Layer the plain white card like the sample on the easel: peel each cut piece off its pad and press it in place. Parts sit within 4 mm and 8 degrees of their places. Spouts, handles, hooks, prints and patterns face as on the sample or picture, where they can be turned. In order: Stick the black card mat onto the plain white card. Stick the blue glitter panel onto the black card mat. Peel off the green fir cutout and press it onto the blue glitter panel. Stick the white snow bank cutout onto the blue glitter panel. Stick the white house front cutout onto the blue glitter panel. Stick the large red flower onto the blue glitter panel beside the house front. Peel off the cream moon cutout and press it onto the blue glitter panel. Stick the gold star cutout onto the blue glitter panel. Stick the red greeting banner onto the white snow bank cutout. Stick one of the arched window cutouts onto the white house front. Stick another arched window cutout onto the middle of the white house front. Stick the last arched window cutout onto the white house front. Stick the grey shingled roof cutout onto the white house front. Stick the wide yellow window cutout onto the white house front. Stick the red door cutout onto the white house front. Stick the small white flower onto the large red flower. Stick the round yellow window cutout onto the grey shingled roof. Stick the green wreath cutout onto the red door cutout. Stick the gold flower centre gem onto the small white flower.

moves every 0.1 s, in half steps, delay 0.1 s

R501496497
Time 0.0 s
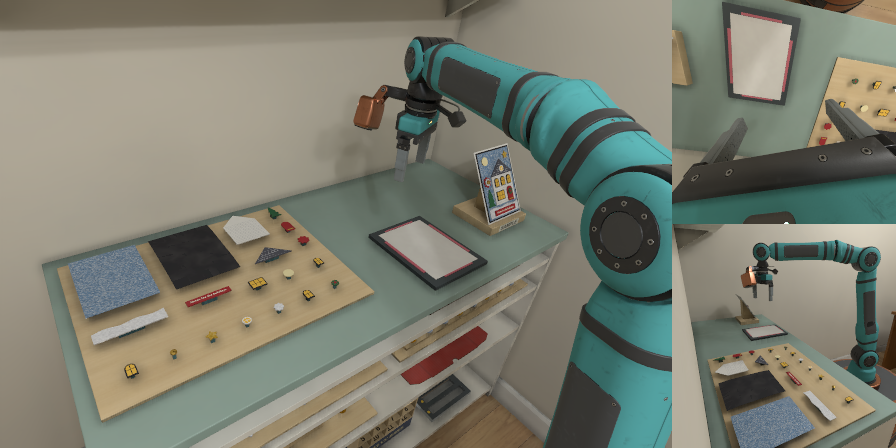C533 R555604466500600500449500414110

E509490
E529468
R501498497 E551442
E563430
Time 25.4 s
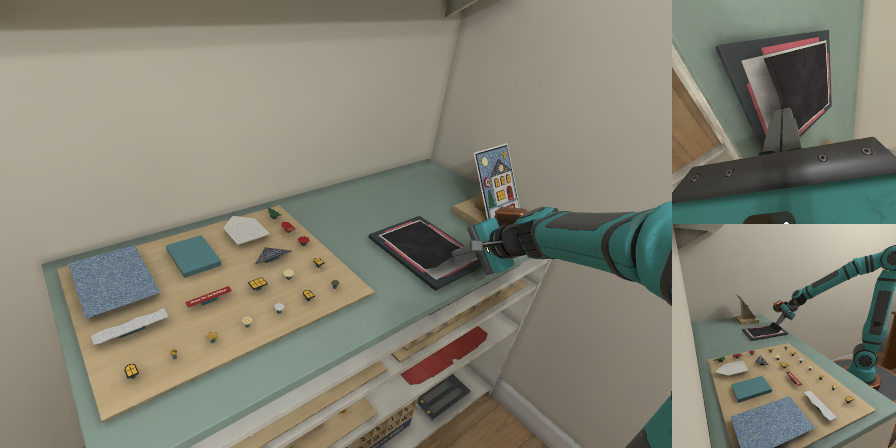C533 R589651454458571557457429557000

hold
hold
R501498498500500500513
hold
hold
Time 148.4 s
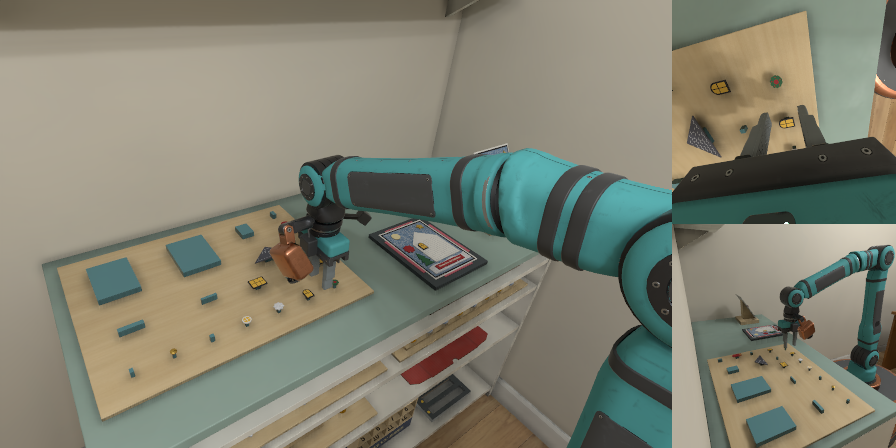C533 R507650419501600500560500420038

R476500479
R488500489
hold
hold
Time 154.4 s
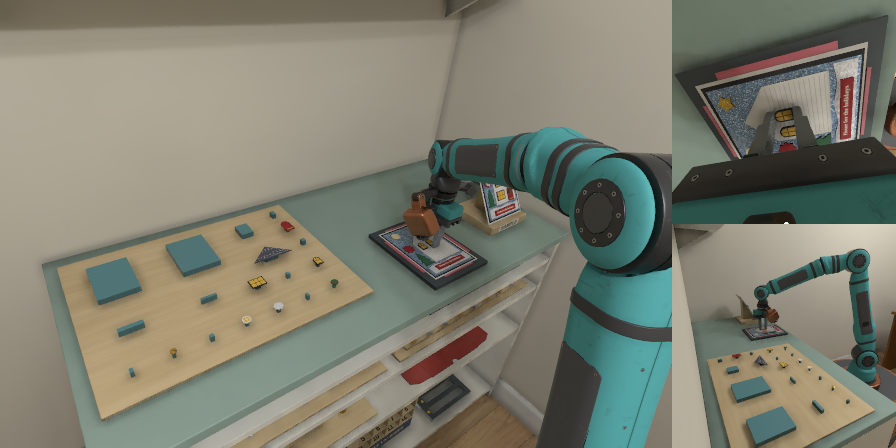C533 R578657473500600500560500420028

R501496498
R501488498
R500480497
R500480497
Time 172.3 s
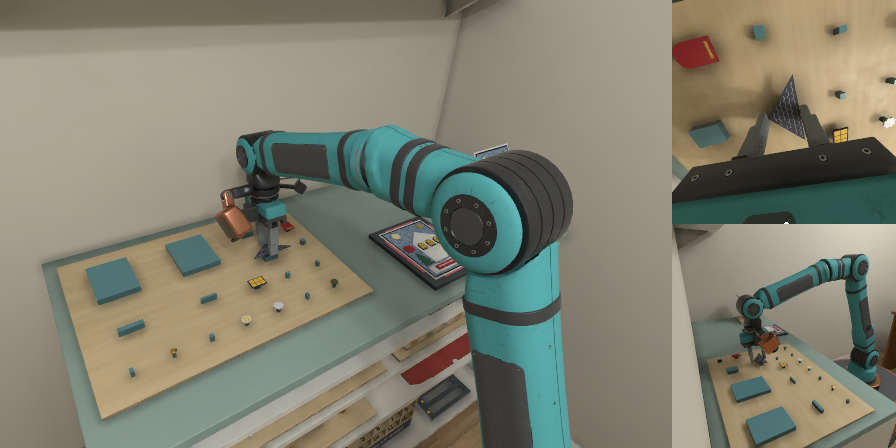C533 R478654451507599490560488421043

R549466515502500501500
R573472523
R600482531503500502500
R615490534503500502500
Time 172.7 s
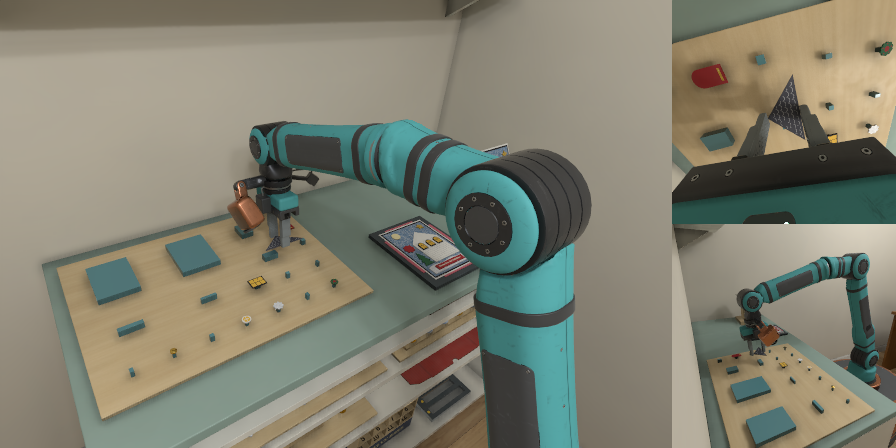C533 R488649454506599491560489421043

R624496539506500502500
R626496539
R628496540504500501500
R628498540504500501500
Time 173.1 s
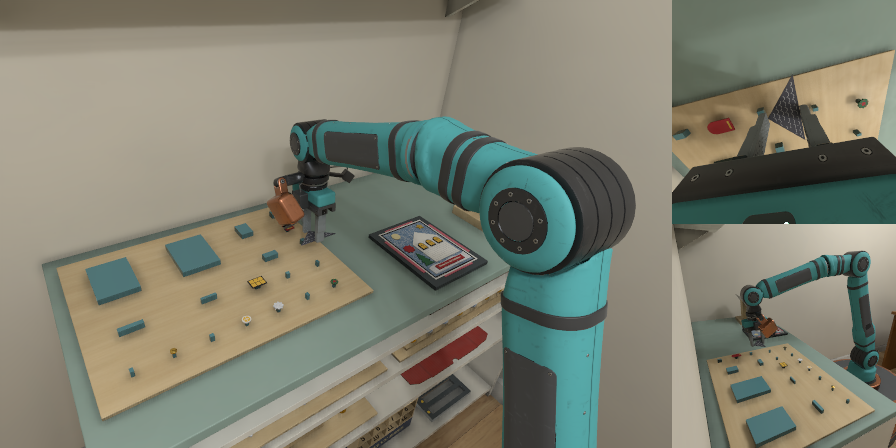C533 R506649460505600493560492421043

R628496540503500502500
R628496540504500501500
R628498540504500501500
R628498540504500501500
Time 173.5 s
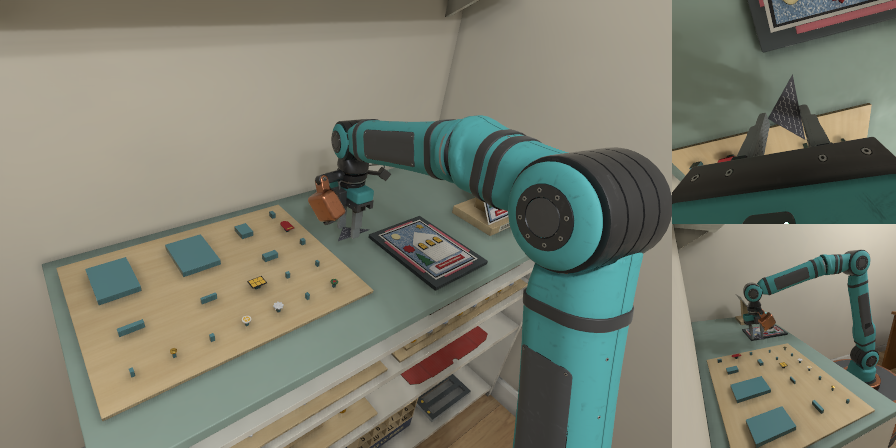C533 R527649467503600495560494421043

R627498539504500501500
R627500538503500502500
R627508538504502501500
R625512540504502501500
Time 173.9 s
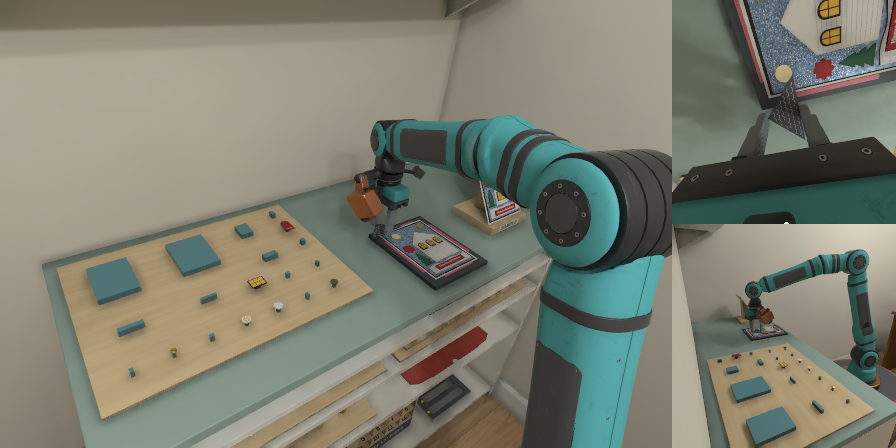C533 R550649475502600497560497420043

R615516537504500501500
R600516533503500502500
R576514522503500502500
R552508514
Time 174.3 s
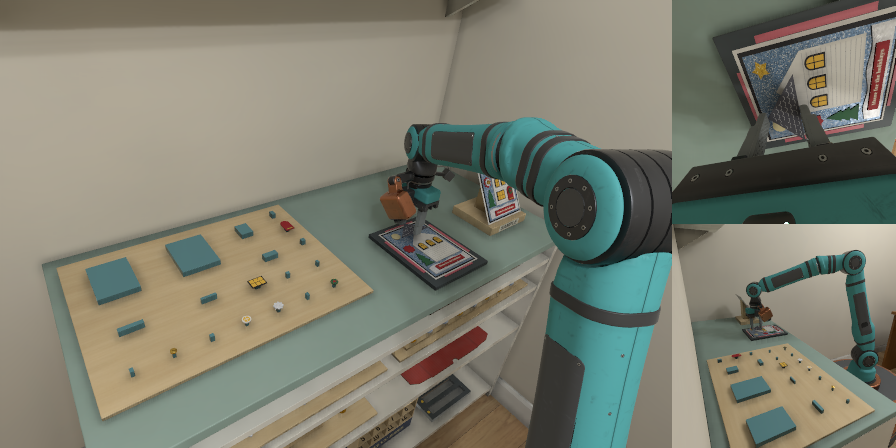C533 R568652481500600499560499420043

R530502507503500500500
R515498504
hold
hold
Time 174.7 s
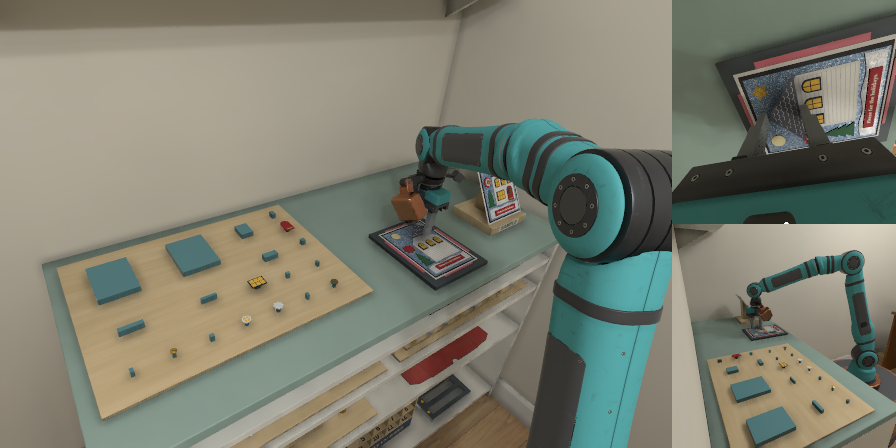C533 R571653482500600500560500420043

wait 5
R500502497498500499500
R501508496497500498500
R501514496495502496500
R501518496494502495500
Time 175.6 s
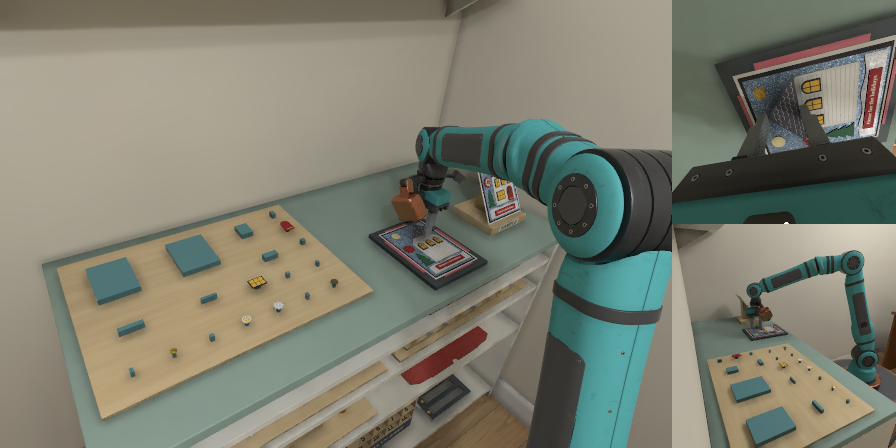C533 R571654482501600499560498420043

R501516496494502495500
R501510496
R501504496497500498500
hold
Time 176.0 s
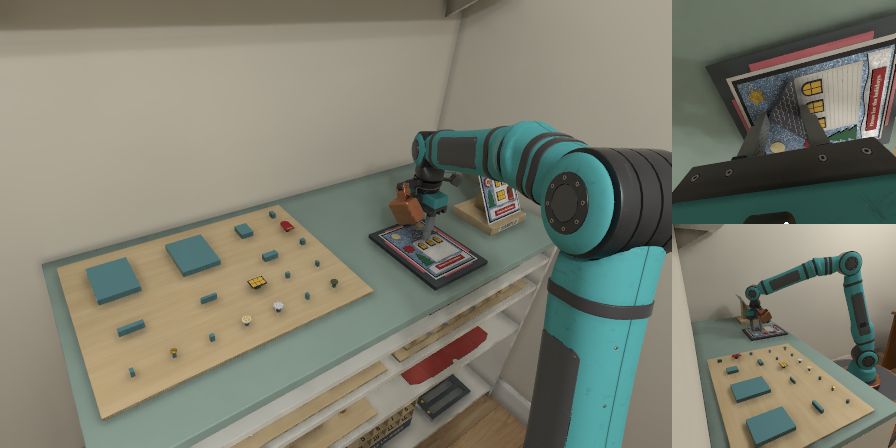C533 R572657482504600495559494419043

R500498497
R500496497500500500510
R500496497500500500504
hold
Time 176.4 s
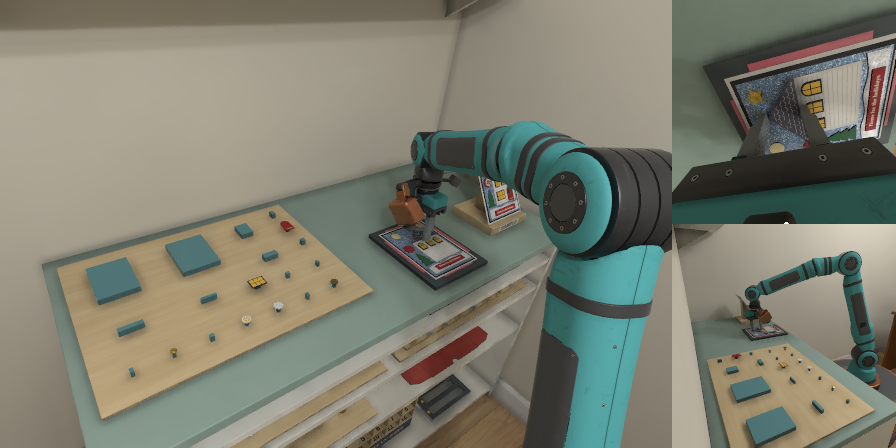C533 R571657481504600495559493420050

hold
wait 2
R501490498506500505500
R501482498511500508500
R505482494
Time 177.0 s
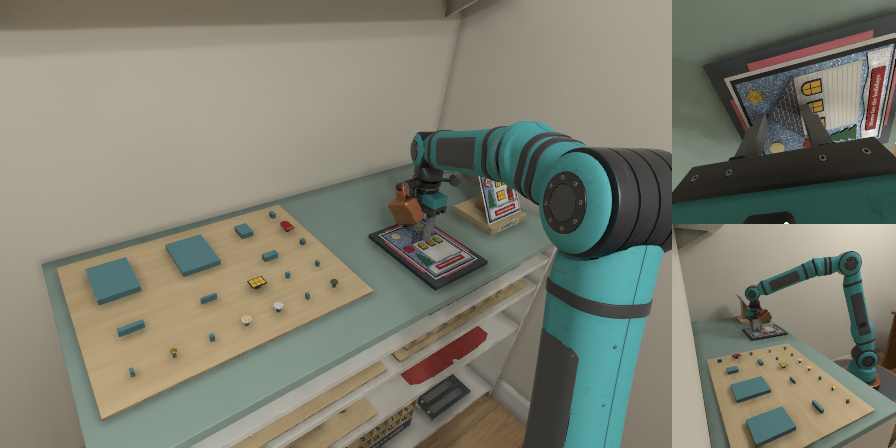C533 R571657482503600496559495420047

R507490490506500505500
R507500490
R505500494
hold
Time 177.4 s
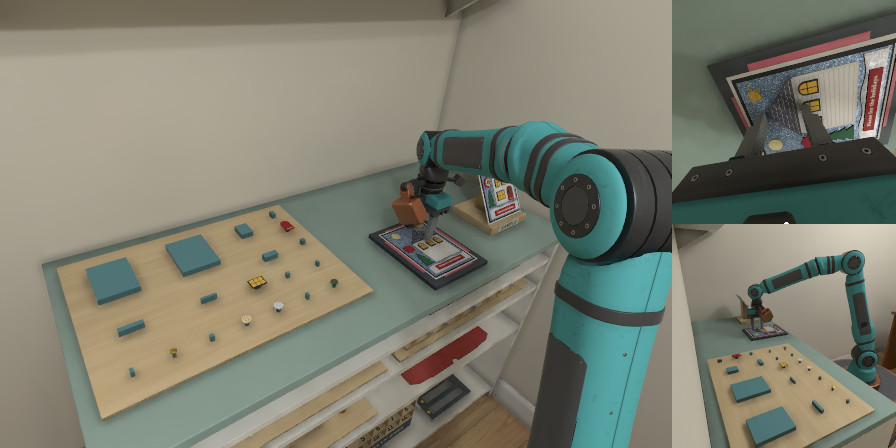C533 R572655481500600500559500419047

R501496498500500500460
R501496498500500500460
R501496498500500500460
R500498497500500500475
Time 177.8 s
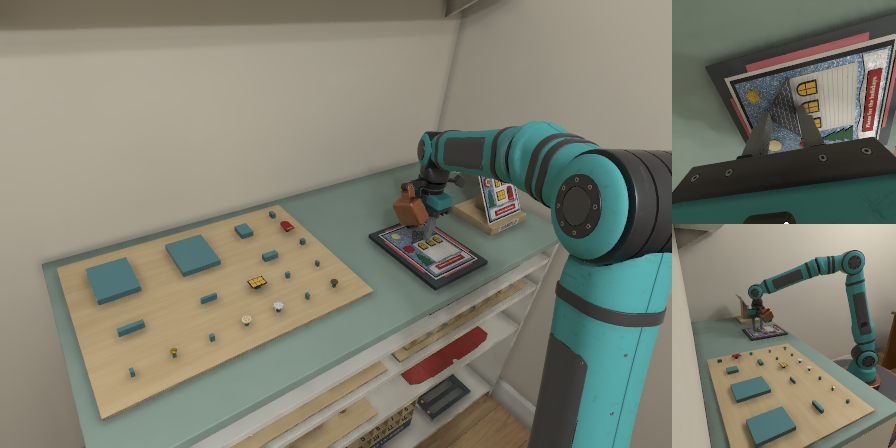C533 R572655480500600500559500419024

hold
R500498497
hold
R501498498
R501502498
R501504498
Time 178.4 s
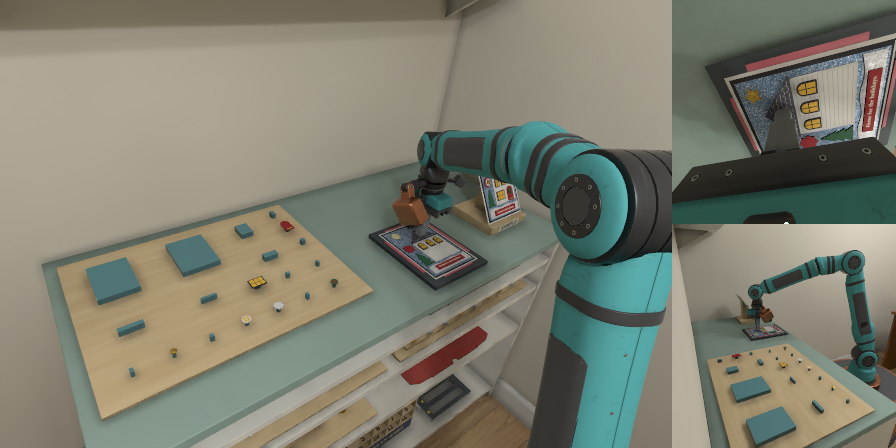C533 R572656480500600499559499419000

R501504498
R501502498
R500502497
hold
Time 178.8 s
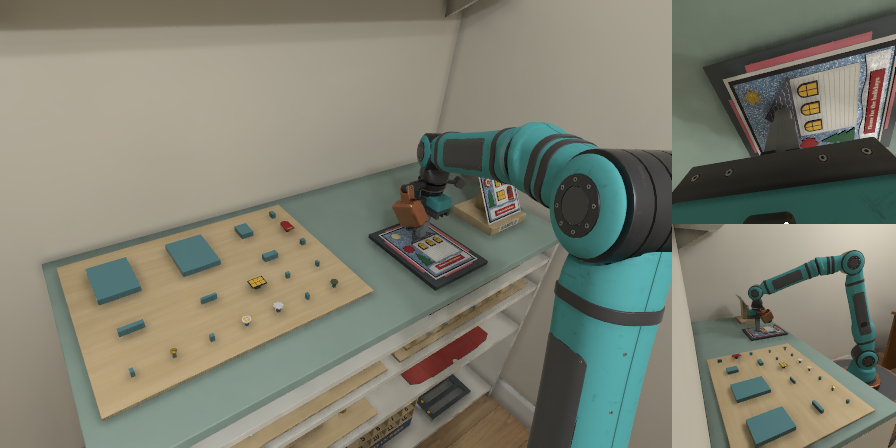C533 R572657481500600500559500419000

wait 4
R500494497
R500486497500502500500
R492468491500508500500
R479454485502514501540
R455454470502526501540
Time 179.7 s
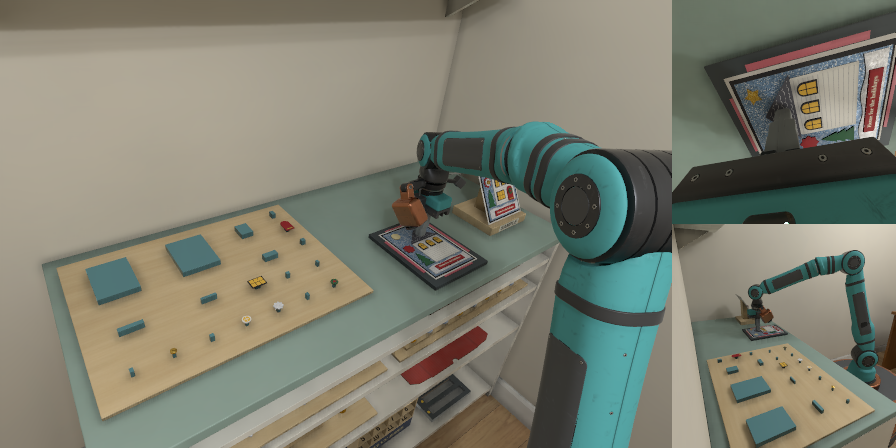C533 R572654480500600500558499418000

R433464456500538500536
R409478445500546500500
R394488436500550500500
R384494431500550500500
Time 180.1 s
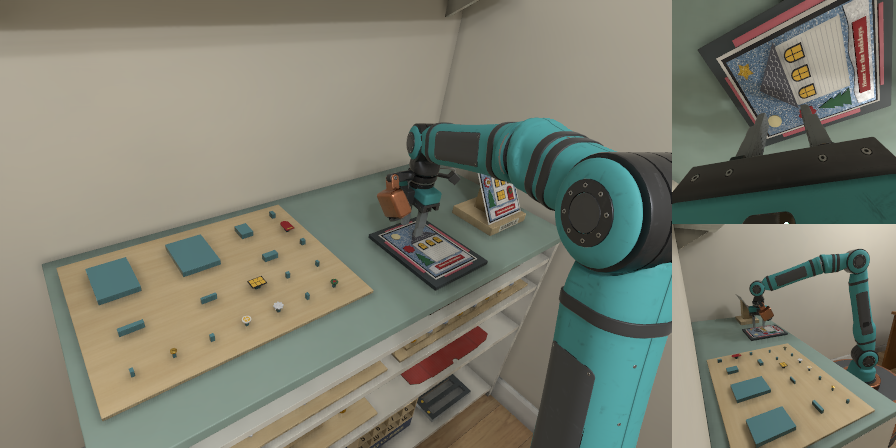C533 R560649473500600500539500408046

R382498427500550500500
R382498427499550502500
R383496427500550502500
R381496428500550502500
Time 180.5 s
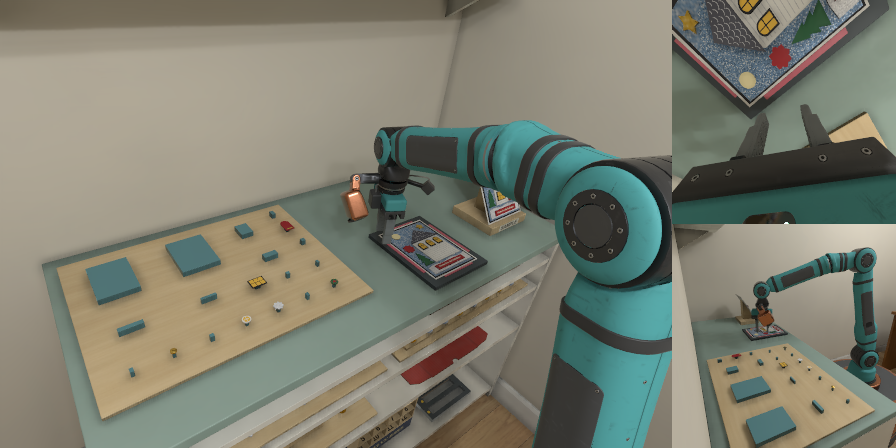C533 R543649464501600500515500401046

R381498427500550502500
R380498428500550502500
R383496428500550502500
R382496428500550502500
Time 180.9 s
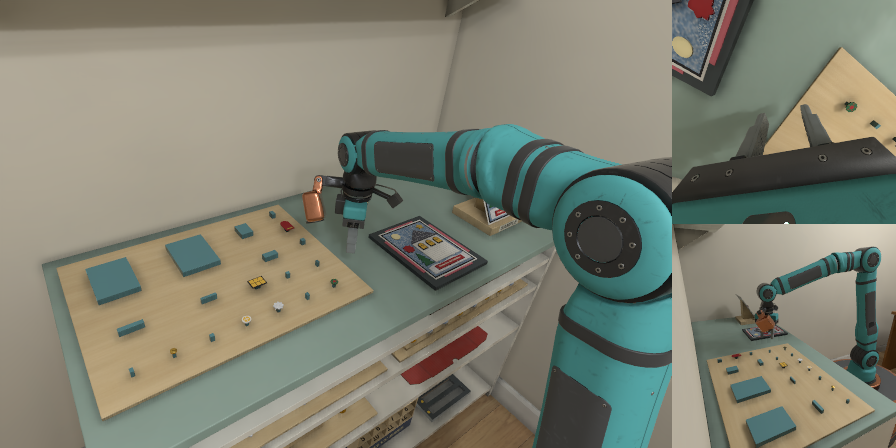C533 R521649451500600500482500402046

R382498428500550500500
R380498427500550500500
R381500427501550502500
R380502427501550502500
